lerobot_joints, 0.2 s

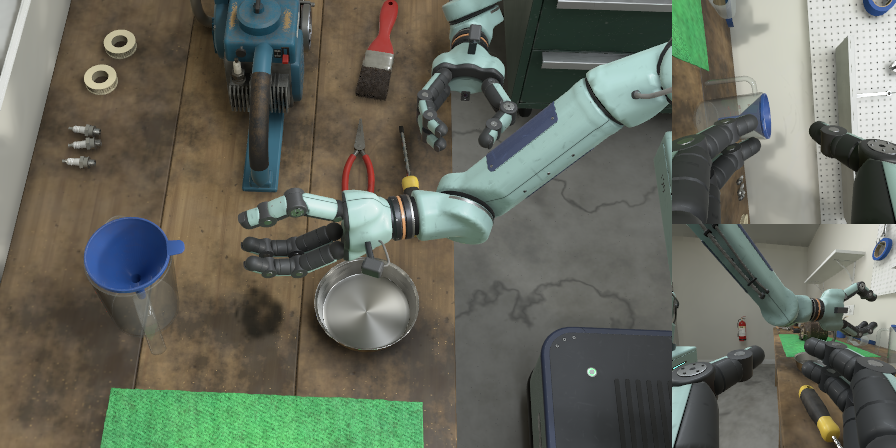R joints 40 45 14 110 -93 -97 147, 517 -164 777, 9 99 12, 100 -8 -3, 45, tips 0 -35 177, 15 33 178, -15 33 178. L joints -62 70 -56 107 -150 56 -9, 798 70 847, 98 21 2, -1 -2 100, 59, tips 0 42 177, 15 -40 178, -15 -40 178. Torso joints 505. Camera 659 766 1999, 3 -53 -85, -100 -5 0
{"right_j1.pos": 40.1, "right_j2.pos": 44.9, "right_j3.pos": 14.1, "right_j4.pos": 110.3, "right_j5.pos": -93.2, "right_j6.pos": -96.8, "right_j7.pos": 147.1, "right_grip.pos": 30, "right_thumb_x.pos": 0.0, "right_thumb_y.pos": -34.6, "right_thumb_z.pos": 176.7, "right_index_x.pos": 15.2, "right_index_y.pos": 33.0, "right_index_z.pos": 178.3, "right_middle_x.pos": -15.2, "right_middle_y.pos": 33.0, "right_middle_z.pos": 178.3, "left_j1.pos": -62.1, "left_j2.pos": 70.3, "left_j3.pos": -55.9, "left_j4.pos": 107.2, "left_j5.pos": -149.9, "left_j6.pos": 55.7, "left_j7.pos": -9.4, "left_grip.pos": 39, "left_thumb_x.pos": 0.0, "left_thumb_y.pos": 41.5, "left_thumb_z.pos": 176.6, "left_index_x.pos": 15.2, "left_index_y.pos": -40.0, "left_index_z.pos": 177.8, "left_middle_x.pos": -15.2, "left_middle_y.pos": -39.9, "left_middle_z.pos": 178.0, "t1.pos": 504.6}

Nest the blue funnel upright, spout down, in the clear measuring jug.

{"done": true}
